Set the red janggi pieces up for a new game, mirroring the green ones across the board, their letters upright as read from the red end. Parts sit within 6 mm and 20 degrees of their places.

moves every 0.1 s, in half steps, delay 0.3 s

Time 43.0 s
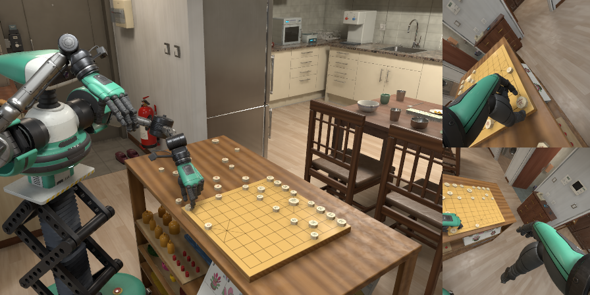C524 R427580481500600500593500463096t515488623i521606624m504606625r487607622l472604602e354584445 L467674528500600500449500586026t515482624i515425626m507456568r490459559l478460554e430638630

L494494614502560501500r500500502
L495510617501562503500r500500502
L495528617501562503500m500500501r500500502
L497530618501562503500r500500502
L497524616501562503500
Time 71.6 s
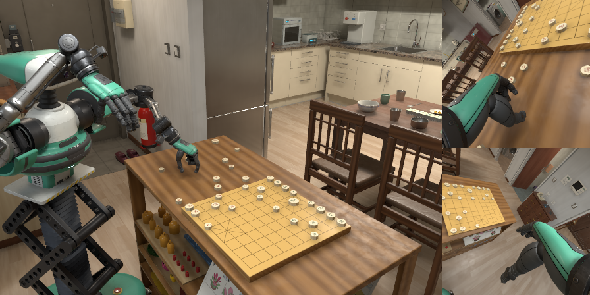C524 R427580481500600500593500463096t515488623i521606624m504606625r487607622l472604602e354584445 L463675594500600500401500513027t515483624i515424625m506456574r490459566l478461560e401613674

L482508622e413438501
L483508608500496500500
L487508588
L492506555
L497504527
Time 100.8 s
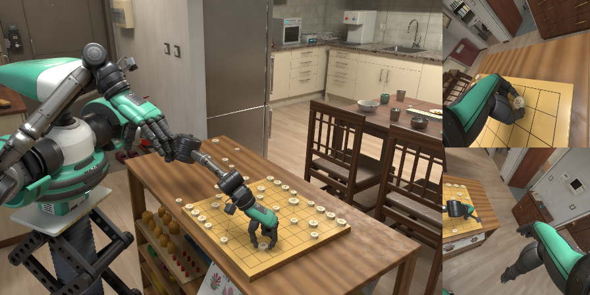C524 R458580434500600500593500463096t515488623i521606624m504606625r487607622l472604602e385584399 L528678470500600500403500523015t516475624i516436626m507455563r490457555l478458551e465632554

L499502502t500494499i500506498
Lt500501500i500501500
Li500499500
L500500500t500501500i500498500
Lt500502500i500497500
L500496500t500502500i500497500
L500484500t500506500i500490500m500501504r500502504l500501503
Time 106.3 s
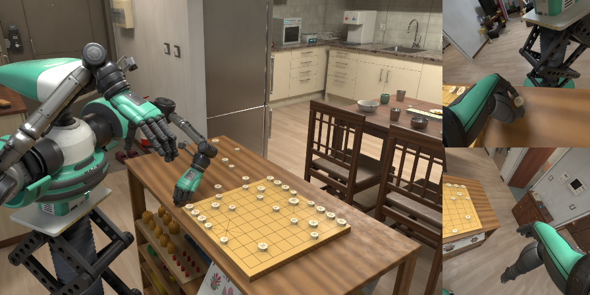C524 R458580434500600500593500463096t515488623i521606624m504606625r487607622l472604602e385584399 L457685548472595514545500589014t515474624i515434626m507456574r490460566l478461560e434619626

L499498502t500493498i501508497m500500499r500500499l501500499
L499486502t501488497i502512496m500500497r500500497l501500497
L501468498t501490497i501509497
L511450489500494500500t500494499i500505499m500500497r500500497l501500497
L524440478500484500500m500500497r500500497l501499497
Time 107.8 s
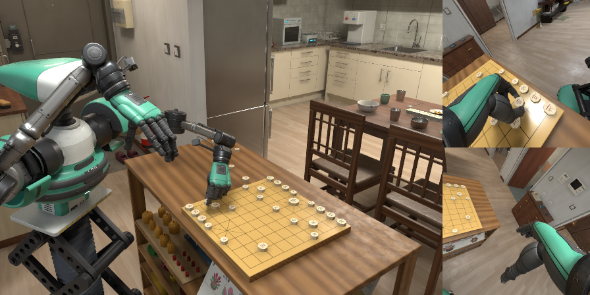C524 R458580435500600500593500463096t515488623i521606624m504606625r487607622l472604602e385584399 L488669519469595494482500598010t516472624i516438625m507456564r490458558l478459552e448627613

L588502419499446497500
L588502419499444497500
L589504420499444497500e536498418
L590506418499446497500e532494407
L588508418499446497500e528494397
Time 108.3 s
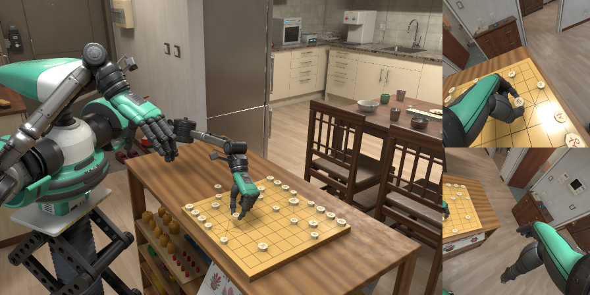C524 R458580434500600500593500463096t515488623i521606624m504606625r487607622l472604602e385584399 L512669496475595480436499577010t516472624i515438625m507455563r490457556l478458551e459631596

L585508421499446497500
L577508430501452498500
L562506444501460498500
L536504465501474498500
L517502485502488496500
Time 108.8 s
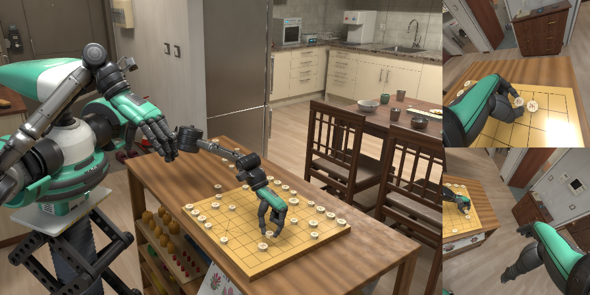C524 R458580434500600500593500463096t515488623i521606624m504606625r487607622l472604602e385584399 L536671474487595471407499538010t516472624i515438625m507455563r490457556l478458551e467630569

L506502496t501490497i502510497
L503502499499498497500t501494498i501506498
Lt500495499i500505499m500500501r499500501l500500501
Li500505499m500500502l500501501
Lr500501502
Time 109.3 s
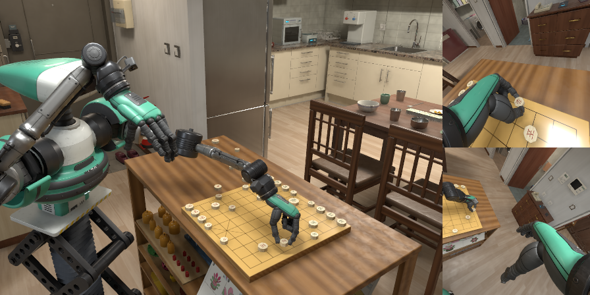C524 R458580435500600500593500463096t515488623i521606624m504606625r487607622l472604602e385584399 L543672467493595470403500523010t516472624i515438625m507455563r490457556l478458551e467627553

Lm500500502l501501501
L499502502
L499514502
L502528501
L502532501
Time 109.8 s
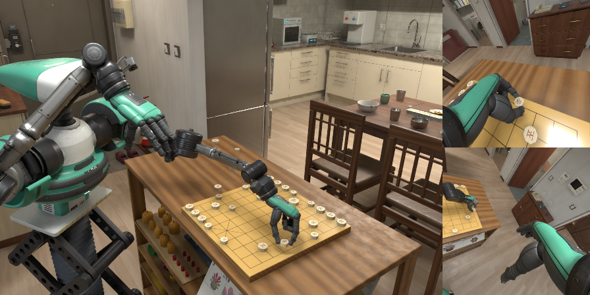C524 R458580434500600500593500463096t515488623i521606624m504606625r487607622l472604602e385584399 L543672467493595470403500522011t515472624i515437626m507455565r490458558l478459553e467627553

L502524501
L500516500
L497510501
hold
L500504500t500494499i501508498
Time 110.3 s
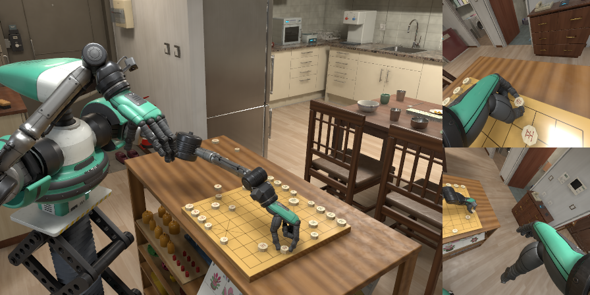C524 R458580434500600500593500463096t515488623i521606624m504606625r487607622l472604602e385584399 L544678467493595470403500522011t515472624i515437626m507455565r490458558l479459553e466630552

Lt500493498i501509497m500500499r500499499
Lt501491498i502510497l500499499
Lt500493498i501508498
Lt500498500i500502500l501500500
L500506500t500501500i500499500m500500501r500501501l500501501
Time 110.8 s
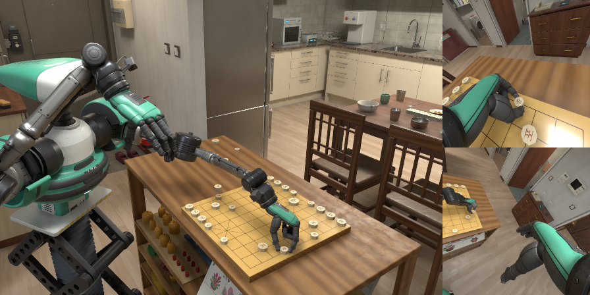C524 R458580435500600500593500463096t515488623i521606624m504606625r487607622l472604602e385584399 L543679467493595470403500522010t516472624i515437625m507455565r490458558l479459553e466630552

Lt500502500i500498500
L500504500t500502500i500498500
L500502500t500503500i500497500
L500500500t500507500i500492500m500500501r500500501l501500501
L499486502t499514500i499486499m499499503r500501504l501501503
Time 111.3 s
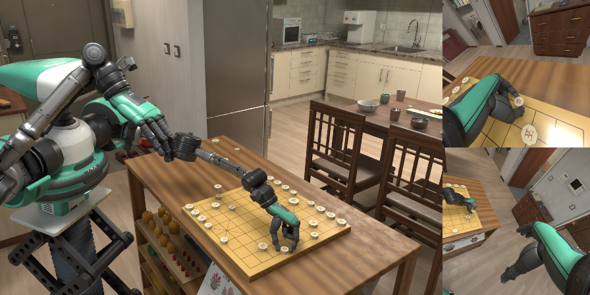C524 R458580435500600500593500463096t515488623i521606624m504606625r487607622l472604602e385584399 L544679467493595470403500522012t516472624i515435626m507455565r490458558l478460553e466630552

L498472504t499517500i500484499m499501506r500501504l501501504
L495464517t499508501i500492500m500501507r500501505l500501504
L489466537502498501500t500500501i500499500r500501503l500500503e508488549
L481478568504494502500m500500503r500500502l500500502
L473490595504492500500t500497500i500502501r500500502
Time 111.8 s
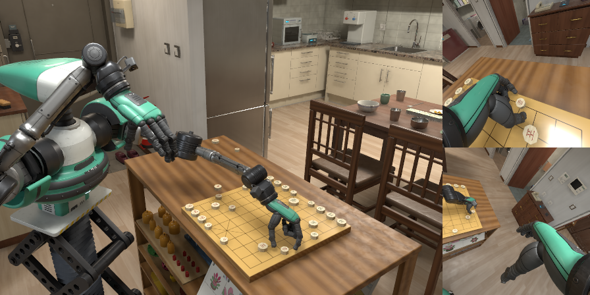C524 R458580434500600500593500463096t515488623i521606624m504606625r487607622l472604602e385584399 L543675468493595470403500522035t515487624i515420625m506456570r490459562l479461556e466629553

L469496615504490500500i500501500l500500501
L466496622504490500500i500501500
L466496622506490502500e468490612
L466496622506490502500e463482606
L466496622506490500500e456480601
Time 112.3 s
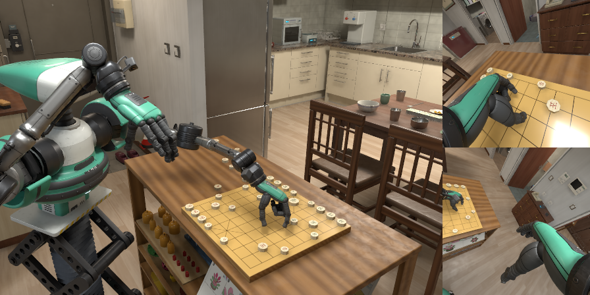C524 R458580434500600500593500463096t515488623i521606624m504606625r487607622l472604602e385584399 L538671491497596472401501515031t515485625i515421625m506456574r490460566l479461559e466629576

L466498622506490500500
L466498622506490502500
L466496622506490502500
L466496622506490502500
L466498622506490502500
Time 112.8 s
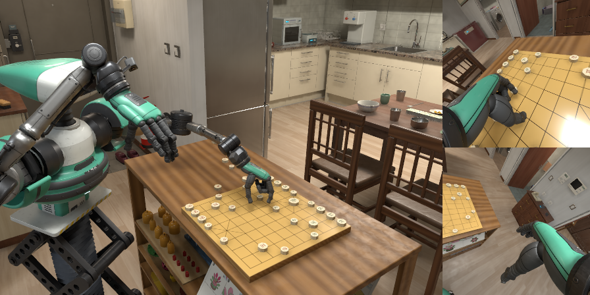C524 R458580434500600500593500463096t515488623i521606624m504606625r487607622l472604602e385584399 L530670525500597477400501505030t515484625i515422625m506456574r490460566l478461559e455626605

L468498623506490502500
L469498621506490502500
L467498621504490502500
L467498621504490502500
L470498620506490500500
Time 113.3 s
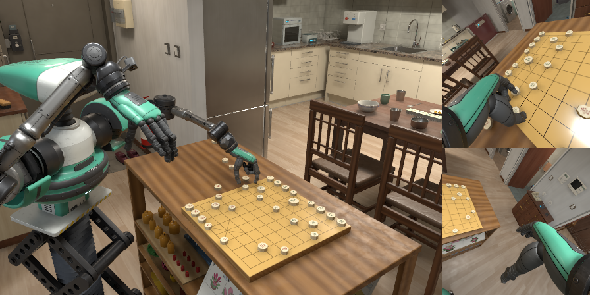C524 R458580434500600500593500463096t515488623i521606624m504606625r487607622l472604602e385584399 L521669559501598481400500495030t515484625i515422625m506456574r490460566l478461559e436615626

L470502620506490500500e432460517
L469516621506490502500e439464511
L471528622504488502500e450468505
L469528621504488502500
L470516620506490502500
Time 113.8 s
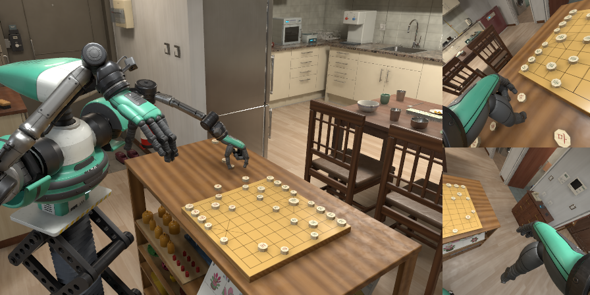C524 R458580434500600500593500463096t515488623i521606624m504606625r487607622l472604602e385584399 L513670593503599486401501485030t515484625i515422625m506456574r490460566l479461559e415600634

L470508620506490502500
L469504621506488502500
L469502621504488500500
L471502622504490500500
L471504622506490502500
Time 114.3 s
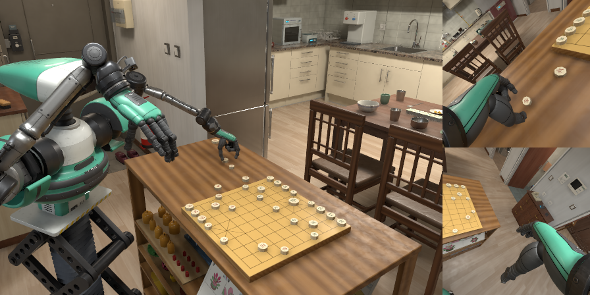C524 R458580434500600500593500463096t515488623i521606624m504606625r487607622l472604602e385584399 L505675626502600490403500475030t515484625i515422625m506456574r490460566l479461559e403592635

L469504621506490502500
L468506623506488502500
L468506623506488502500
L469506621506490502500
L470506620506490502500
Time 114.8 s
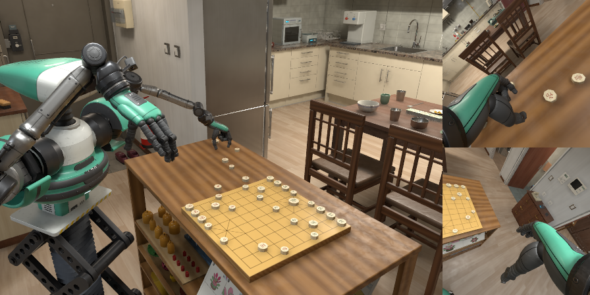C524 R458580434500600500593500463096t515488623i521606624m504606625r487607622l472604602e385584399 L497676660502600495406500466030t515484625i515422625m506456574r490460566l479461559e398592635

L473506606504490500500
L480506585504492500500
L487504553504496502500
L492502525
L497500507
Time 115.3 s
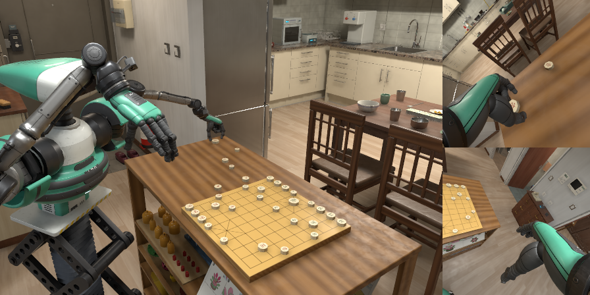C524 R458580435500600500593500463096t515488623i521606624m504606625r487607622l472604602e385584399 L489678692501600498410500457030t515484625i515422625m506456574r490460566l479461559e400602637

hold
hold
L500512511
L498524516500502500500
L500530511
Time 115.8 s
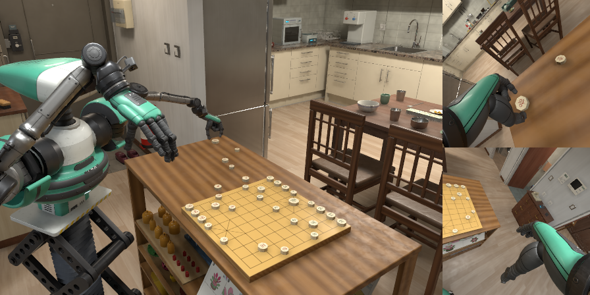C524 R458580434500600500593500463096t515488623i521606624m504606625r487607622l472604602e385584399 L488678697500600500410500456030t515484625i515422625m506456574r490460566l479461559e403605637

L500528504
L500518500
L498510499
hold
hold
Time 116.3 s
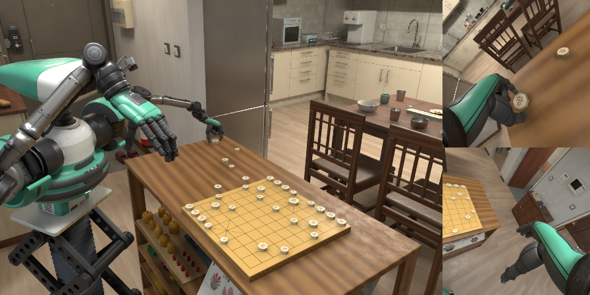C524 R458580435500600500593500463096t515488623i521606624m504606625r487607622l472604602e385584399 L488684699500600500410500457031t515485625i515422625m506456574r490460566l479461559e406609637

hold
L503502499t500498500i500503500
L505498498t500496500i500505500
Lt501495500
Lt500495500i500505500
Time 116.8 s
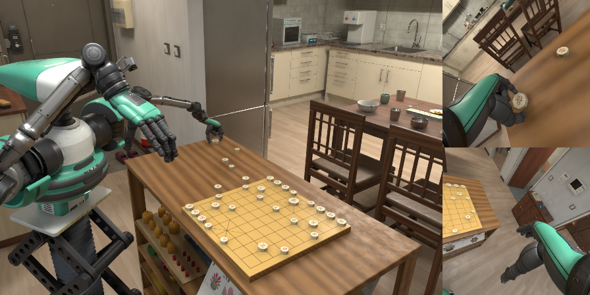C524 R458580434500600500593500463096t515488623i521606624m504606625r487607622l472604602e385584399 L488684699500600500410500457030t515484624i515422625m506456574r490460566l479461559e407609637

Lt500496500i500505500
Lt500496500
Lt501500500i500501500
L500496500t501495499i501505499m500500499r500500499
L500484500t501490498i501509498m500500497r500500497l500500497
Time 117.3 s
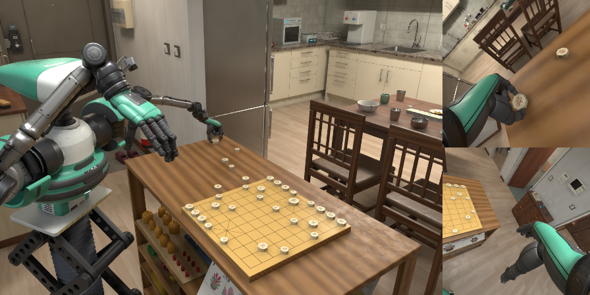C524 R458580434500600500593500463096t515488623i521606624m504606625r487607622l472604602e385584399 L489684699500600500410500457021t515478625i515428625m506456574r490460566l479461559e407609637

L500470496t500487497i501512497l501500497
L501468483500498500500m500500497r500500497
L502472464500496500500t501488497i502513497m500500497r500500497l501499498
L503480434502492501500m500500497l501500498
L507488405502488501500m500500497r500500497l500500498
